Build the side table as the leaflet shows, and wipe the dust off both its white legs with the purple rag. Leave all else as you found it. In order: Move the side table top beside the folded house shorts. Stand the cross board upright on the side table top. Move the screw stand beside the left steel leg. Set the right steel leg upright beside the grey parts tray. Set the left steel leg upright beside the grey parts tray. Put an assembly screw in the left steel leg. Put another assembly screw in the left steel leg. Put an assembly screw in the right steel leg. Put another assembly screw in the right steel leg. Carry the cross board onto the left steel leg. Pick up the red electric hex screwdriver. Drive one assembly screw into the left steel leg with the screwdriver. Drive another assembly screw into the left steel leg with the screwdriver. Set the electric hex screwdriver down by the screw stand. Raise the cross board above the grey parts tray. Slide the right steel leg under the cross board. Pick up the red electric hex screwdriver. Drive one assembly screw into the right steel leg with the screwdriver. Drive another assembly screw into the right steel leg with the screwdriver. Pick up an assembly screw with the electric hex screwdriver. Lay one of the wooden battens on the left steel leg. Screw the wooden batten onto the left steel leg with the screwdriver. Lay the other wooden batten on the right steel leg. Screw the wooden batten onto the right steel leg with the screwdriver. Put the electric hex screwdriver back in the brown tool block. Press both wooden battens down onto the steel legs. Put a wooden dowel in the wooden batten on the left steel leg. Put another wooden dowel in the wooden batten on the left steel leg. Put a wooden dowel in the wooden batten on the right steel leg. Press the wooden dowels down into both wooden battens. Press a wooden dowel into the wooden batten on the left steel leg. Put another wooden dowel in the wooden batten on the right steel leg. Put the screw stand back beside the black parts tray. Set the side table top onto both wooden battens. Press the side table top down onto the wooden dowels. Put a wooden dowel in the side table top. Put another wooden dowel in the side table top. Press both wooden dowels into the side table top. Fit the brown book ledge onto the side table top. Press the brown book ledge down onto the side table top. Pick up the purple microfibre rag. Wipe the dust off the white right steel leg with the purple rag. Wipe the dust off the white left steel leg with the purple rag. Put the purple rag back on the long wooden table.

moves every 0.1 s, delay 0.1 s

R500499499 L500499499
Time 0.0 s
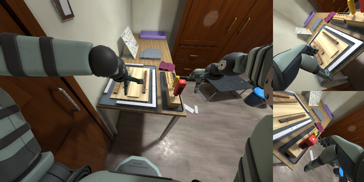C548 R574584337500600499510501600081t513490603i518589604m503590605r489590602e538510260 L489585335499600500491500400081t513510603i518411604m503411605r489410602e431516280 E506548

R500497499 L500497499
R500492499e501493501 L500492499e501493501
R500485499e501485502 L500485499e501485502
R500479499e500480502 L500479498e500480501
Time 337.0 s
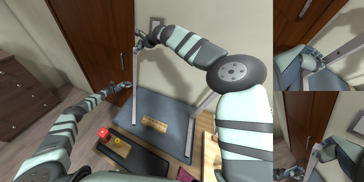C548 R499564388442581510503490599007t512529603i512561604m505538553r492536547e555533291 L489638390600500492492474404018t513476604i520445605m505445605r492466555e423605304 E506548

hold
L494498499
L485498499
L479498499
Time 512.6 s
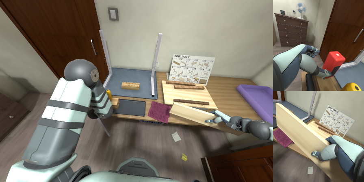C548 R606627312460591507516500599008t515530604i518552606m502549606r490547601e637584215 L430627352507546588600501492070t512502604i518419605m503419605r490419602e470546306 E506548

R449502527500499501500
R450503527
R451503527500499500500
R450503526
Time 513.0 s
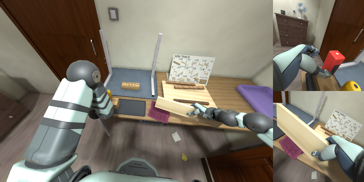C548 R583628323459591506515500599008t515530604i518553606m502549606r489547601e639575234 L430627352507546589600501492070t512502604i518419605m503419605r490419602e471547306 E506548

R450502526500499500500e471473585
R450502527e462476584
R450502527 L503502497
R450501526500499500500t505546465i498467481
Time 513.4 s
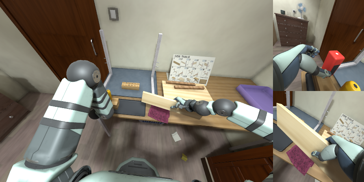C548 R560629335460592505514500599008t515530604i518553606m502549606r489547601e632568260 L430627352507546589600501492070t512502604i518419605m503419605r490419602e471546306 E506548

R450502526
R451502526500499500500
R451501526500499500500
R454501524e430495548
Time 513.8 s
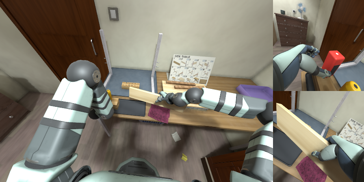C548 R535630348460592504513501599008t515530604i518553606m502549606r489547601e610562287 L431627352507546589600501491070t512502604i518419605m503419605r490419602e471546306 E506548

R458502522500499500500
R471501516
R485500508
R497500503
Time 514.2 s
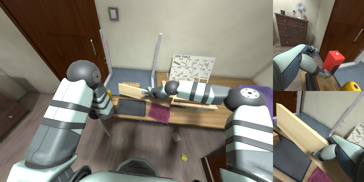C548 R518631356461592503512501599008t515530604i518553606m502549606r489547601e597563295 L431627352507546589600501491070t512502604i518419605m503419605r490419602e472546306 E506548

R502500501
Rt504546465
hold
hold
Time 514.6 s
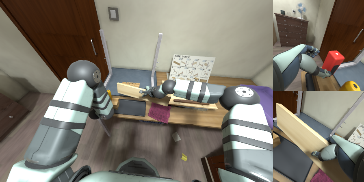C548 R517631357461592504512501599009t514530604i518553606m502550606r489548601e596563295 L431627352507546589600501491070t512502604i518419605m503419605r490419602e472546306 E506548

hold
hold
Rt504546466m502486493 L504503499
L504505502
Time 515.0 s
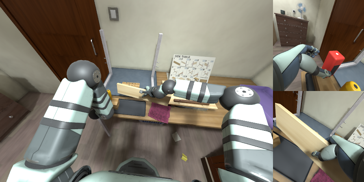C548 R517631357461592504512501599009t514530604i518553606m501550606r489548602e596563295 L431627352507546589600501491070t512502604i518419605m503419605r490419602e472546306 E506548

L504510508499501499500
L505513514499502499500
L505514518499502500500
L505515518499502500500
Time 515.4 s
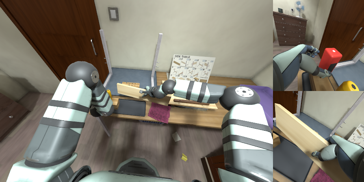C548 R517631357461592504512501599009t514530604i518552606m501549606r489548602e596563295 L431631359509546588599500489070t512502604i518419605m503419605r490419602e468549307 E506548

L506513516
L505510512500501500500
L505508510
L504507508
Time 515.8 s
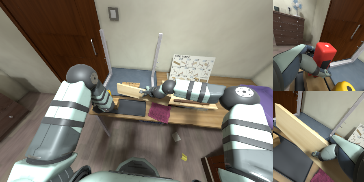C548 R517631357461592504512501599009t514530604i518552606m501549606r489548602e596563295 L432635365511546588599500488070t512502604i518419605m503419605r490419602e467551309 E506548

L504506504
L503504501
hold
hold
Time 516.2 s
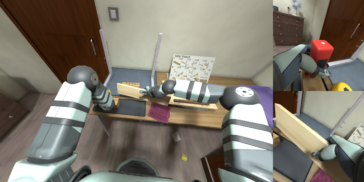C548 R517631357461592504512501599009t514530604i518552606m501549606r489548602e596563295 L432637368511546588599500488070t512502604i518419605m503419605r490419602e466553309 E506548

hold
Lt500496500i500504500m500504500r500504500
Lt500495500i500505500m500505500r500506500
Rt504546466i497467480 Lt500495500i500505500m500505500
Lt500495500i500505500m500505500r500506500
Lt500495500i500506500m500505500r500505500
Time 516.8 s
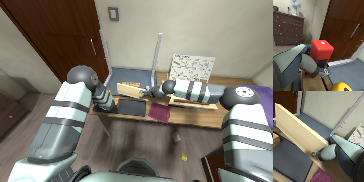C548 R517631357461592504512501599009t514530604i518552606m501549606r489548602e596563295 L432637368511546588599500488060t513497604i518424605m503424605r490424602e466553309 E506548

Lt500495500i500505500m500505500r500505500
Lt500495500i500505500m500505500r500505500
Rt504546466i496468481m504485492r501496499 Lt500495500i500505500m500505500r500505500
Lt500496500i500505500m500505500r500505500
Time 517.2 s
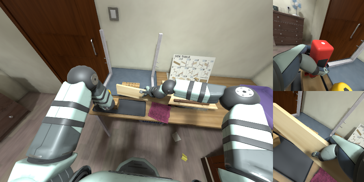C548 R517631357461592504512501599009t513529605i519552606m501550606r489548602e596563295 L432637368511546588599500488048t513491604i518431605m503430605r490431602e466553309 E506548

Lt500496500i500505500m500505500r500505500
Ri496470482r500494498 Lt500496500i500505500m500505500r500505500
Ri496472484 L503502497t500501500i500505500m500505500r500505500
Li500505500m500502500r500500501
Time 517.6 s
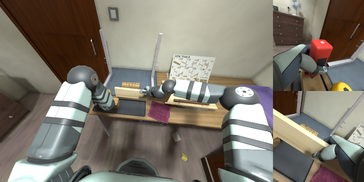C548 R517631357461592504512501599009t510528605i519549605m509550606r490551603e596563295 L432637368511546588599500488040t513488605i518437605m503435605r490436602e466553309 E506548

Rt509548465m495484491r501491497 Li500505500m500499500r500499500
Li500505500
Lt501488499i500505499m500503499r500502499
Lt502471494i499513496m500509498r500504499
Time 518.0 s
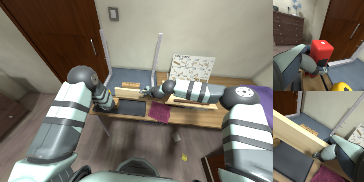C548 R517631357461592504512501599009t509528605i519549605m509550606r489551603e596563295 L432637368511546588599500488039t513491605i518441606m503436605r490436602e466553309 E506548

Rt510548465m496483490r501491496 Lt504459486i499520492m500513496r500505499
Lr500505499
Rt511548465m498484491 Lt504459483i499523492m501515496r500506499
Rm502488495r501493497 Lt504455479i499525490m501517495r501507499
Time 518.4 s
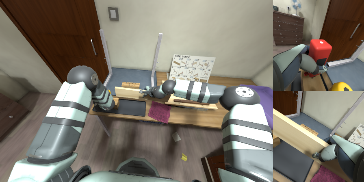C548 R517631357461592504512501599009t510528605i518550605m501549606r489550602e596563295 L433637368511546588599500488032t513485604i518443604m503438605r489438602e466553309 E506548

Lt505452475i499527488m501518494r501508499
Rt509548464i497471483r501495498
Li502528488
hold
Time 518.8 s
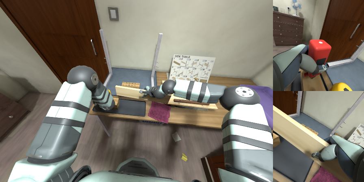C548 R517631357461592504512501599009t512528605i518550606m502550606r489549602e596563295 L432637368511546588599501488031t513485604i516443604m503438605r489438602e467553309 E506548

Rm502487494r501495498 Lt496489498i503506501m500503500r500503501
Lt495494500i504510501m500505501r501504501
Lt495494500m500507500r501506500
Lt495489500i500515497m500509499r501507499
Lt497482499i499512497m500508498r500506498
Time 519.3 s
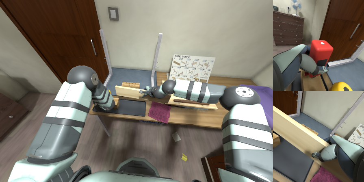C548 R517631357461592504512501599009t512528605i518550606m503550606r490549602e596563295 L433637368511546588599500488035t511491605i521445607m503440606r490440603e466553309 E506548

Lt498478498m500506497
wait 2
Lm500499499r500499500
Lm500498499r499498499
Rt510548463m501486493
Li498513497r499500498
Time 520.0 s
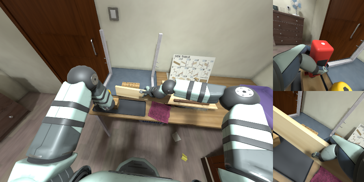C548 R517631357461592504512501599009t512528605i518550606m503550606r490549602e596563295 L433637368511546588599500487035t511489606i522445607m503438605r489438602e466553309 E506548

Lt498481498m500502500r500502499
L502500498m500504500r500504500
L502498498
L503491498
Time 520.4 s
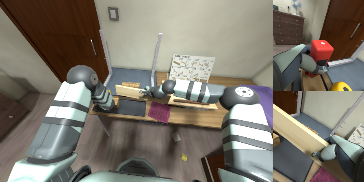C548 R517631357461592504512501599009t513528605i519551606m503550606r490549602e596563295 L433636368511546588599499488035t511490606i523445608m503439605r489439602e466552309 E506548

L503480497
L504473497
L504469497
L504470497
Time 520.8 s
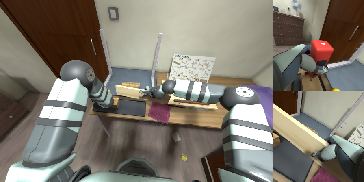C548 R517631356461592504512501599009t513529605i519551606m503550606r490549602e596563295 L433627368511546588599500488035t510490606i522445608m503439606r489439602e466542304 E506548

L504473498m500501500r501501500
L504479498m500501499r502501500
L504487498t501481498m500502499r502503500
L505495498m500504498r502506500
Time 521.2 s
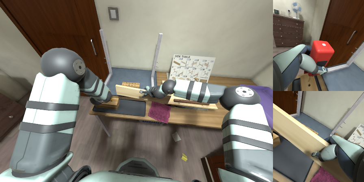C548 R517631357461592504512501599009t513529605i519551606m503550606r490549602e596563295 L433616368511546588599500488035t508489606i523445608m503438606r490437602e465534299 E506548

Lm500506498r500509499
L504500498m500507498r499511498
hold
hold
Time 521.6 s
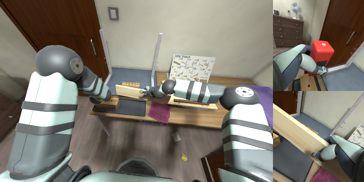C548 R517631357461592504512501599009t513529605i519551606m503550606r490549602e596563295 L433615368511546588599500488035t509490606i523445607m503440605r490439603e466533299 E506548

hold
hold
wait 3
L505502498
L506502497
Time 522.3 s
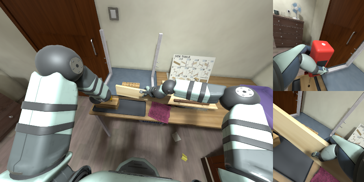C548 R517631357461592504512501599009t513529605i519551606m503550606r490549602e596563295 L433615368511546588599500488035t509490606i523446607m503440605r489440603e466533299 E506548

hold
hold
hold
L503498498499500498500
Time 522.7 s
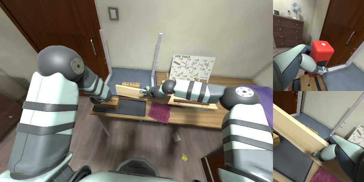C548 R517631357461592504512501599009t513529605i519551606m503550606r490549602e596563295 L433615368511546588599500488035t509490606i523446607m503440605r489440603e466533299 E506548

L501496498498500496500
L495496498497500490500
L489498499497500484500
L483502499496499478500
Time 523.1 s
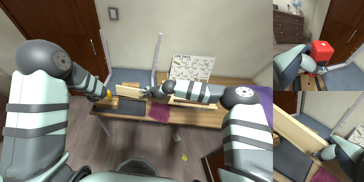C548 R517631357461592504512501599009t513529605i519551606m503550606r490549602e596563295 L431614368516546587599489488035t510490606i523446607m503440605r489440603e460529296 E506548

L480505499496499474500
L480506499496500473500
L479507499496500473500
L479508499496499473500
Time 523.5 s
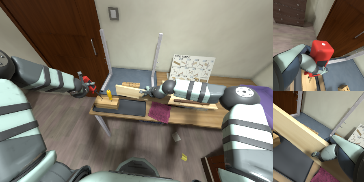C548 R517631357461592504512501599009t513529605i519551606m503550606r490549602e597563295 L420617368533541585585449492035t510490606i523446607m503440605r489440603e430526284 E506548

L479510499496499473500
L479511499496499473500
L478511499496498473500
L479511499496498472500
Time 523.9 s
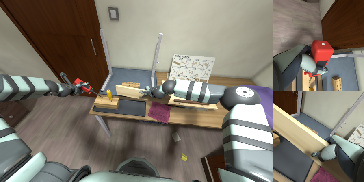C548 R517631357461592504512501599009t513529605i519551606m503550606r490549602e597563295 L411621368545532584562422497035t510490606i523446607m503440605r489440603e415532277 E506548

Rt510548463i497470482m501487494r500496499 L480511498496499472500
L482510496496500473500
L484509494496500474500
Rm500486493r500496498 L486507493496500475500
